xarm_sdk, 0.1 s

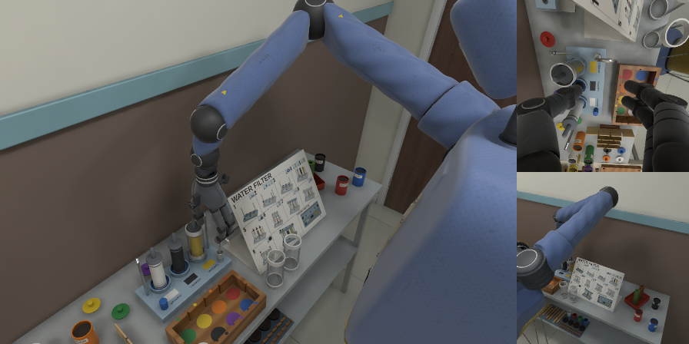R 641 112 1092, 1 1 -100, -100 -4 -1, 70, tips 0 -47 177, 15 45 178, -15 45 178. Base. Camera 51 558 1822, 54 -60 -58, -74 -68 2
arm.set_servo_cartesian([640.7, 111.6, 1091.6, -179.5, 0.4, -87.8])
arm.set_gripper_position(389)
arm.move_thumb(0.0, -46.8, 176.7)
arm.move_index(15.2, 45.5, 178.0)
arm.move_middle(-15.2, 45.3, 178.2)
base.move(0.0, 0.0, 0.0)

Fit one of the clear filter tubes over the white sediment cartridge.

arm.set_servo_cartesian([600.6, 82.4, 1077.6, -180.1, 0.2, -87.8])
arm.set_gripper_position(393)
arm.move_thumb(0.0, -47.2, 176.8)
arm.move_index(15.2, 45.9, 178.1)
arm.move_middle(-15.2, 45.4, 178.2)
base.move(-0.1, -0.1, 0.0)
